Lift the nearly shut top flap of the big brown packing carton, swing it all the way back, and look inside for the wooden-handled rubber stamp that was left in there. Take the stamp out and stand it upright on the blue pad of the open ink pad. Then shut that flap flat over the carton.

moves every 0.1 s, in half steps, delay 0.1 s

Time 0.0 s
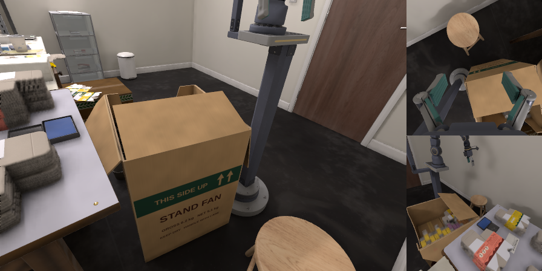C534 R544502370509595469403502476096e558401443

hold
R490506506499502497500
R473516517497506492500
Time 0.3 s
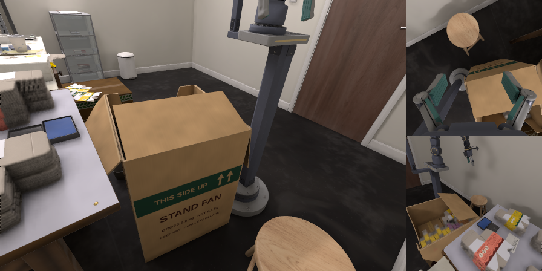C534 R544502370510595469403502476096e558401443

R453530530496510487500
R437540539493512483500
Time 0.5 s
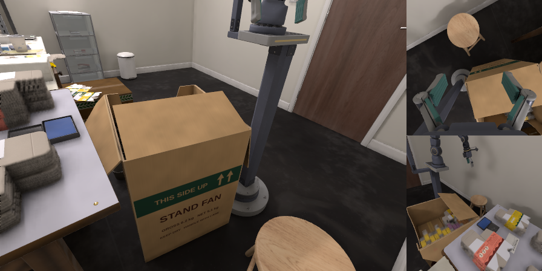C534 R540505373512594467402506479096e557401442

R430548547491514482500
R429552549491514482500
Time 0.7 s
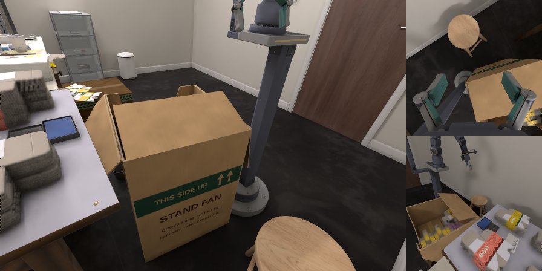C534 R532510378517592464402512484096e554402440

R431556550492514485500
R435558552491514486500
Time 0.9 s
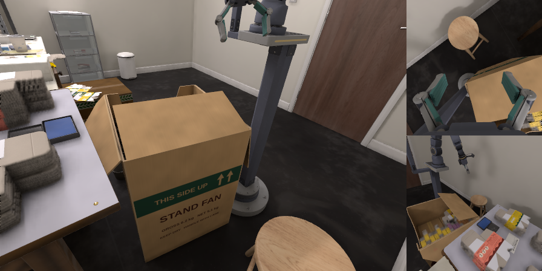C534 R523517385522588459402520491096e543405434

R438560551490514488500
R439562552490514488500
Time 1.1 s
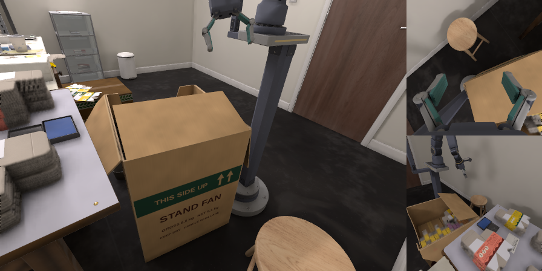C534 R517522389524586455403524494096e539407432

R443564554492512489500
R445566555491514491500
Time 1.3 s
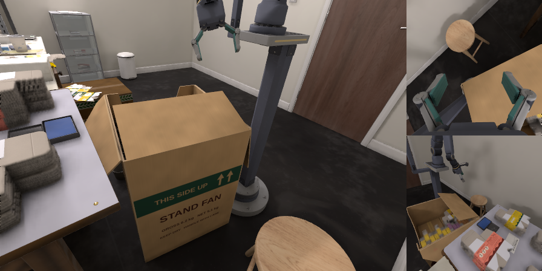C534 R511529395526583450404528498096e528412430

R446568556493514492500
R450568557493514492500
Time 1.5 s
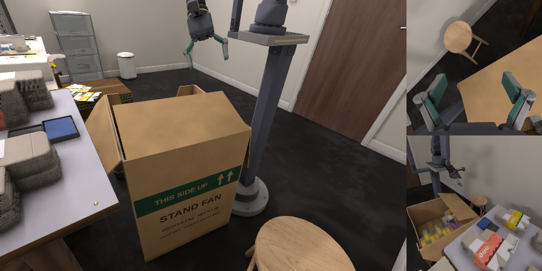C534 R505537401526580446405532502096e517418430

R453568557492514494500
R453570557494514495500
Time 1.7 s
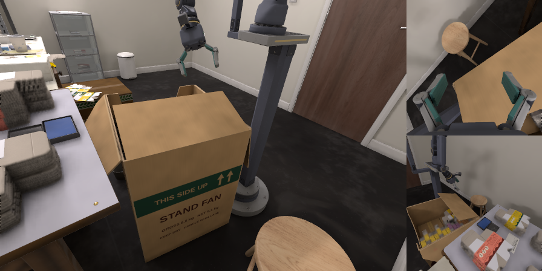C534 R499544407526578442407535506096e506426432

R454570557494514495500
R456570558494514495500
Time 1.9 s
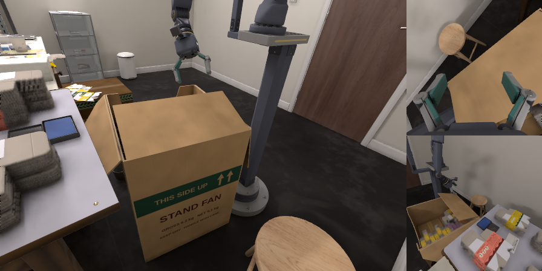C534 R494552414524575439408538510096e498435436

R456572558495514497500
R458572559495514497500
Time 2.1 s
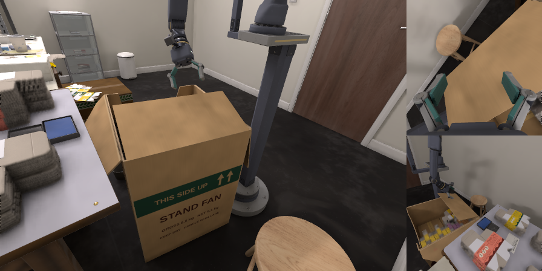C534 R488562422522573435410540515096e488449444

R461570558495514497500
R464566556496512498500
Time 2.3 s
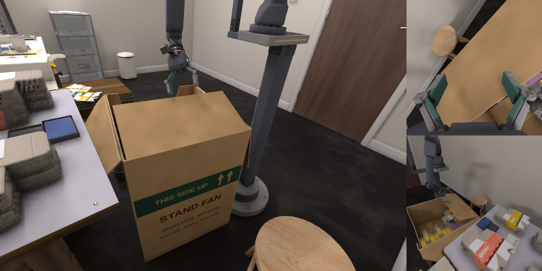C534 R485568427520571433411542517096e486453447

R472554544496510498500
R479538532498508499500
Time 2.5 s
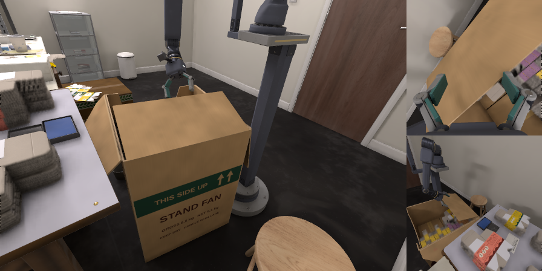C534 R481575432519570431412543520096e483462453

R487522520500506500500
hold
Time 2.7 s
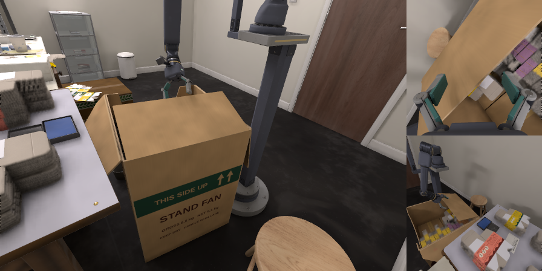C534 R479579436517569429413544522096e482469457

hold
R500500496
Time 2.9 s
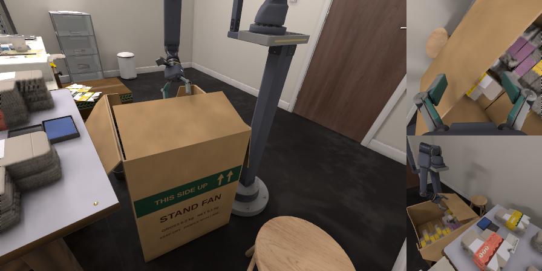C534 R479579436517569429413544523096e482469457

R508506477498502499500
R514508455495502497500e497510480
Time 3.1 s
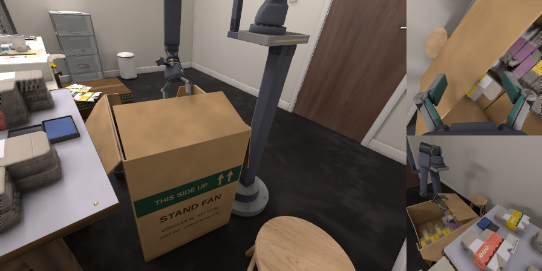C534 R479579435516569429413544523096e482469457

R516496443493504496500
R514474442493506496500
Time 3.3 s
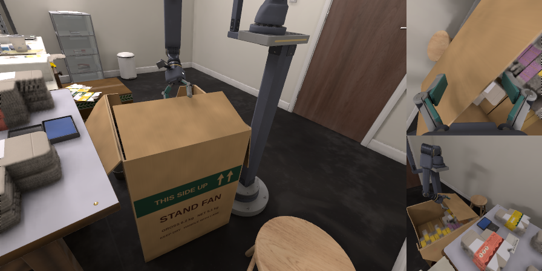C534 R481580429517567428414546523096e481470455

R509440448494506499500
R505414451497506501500
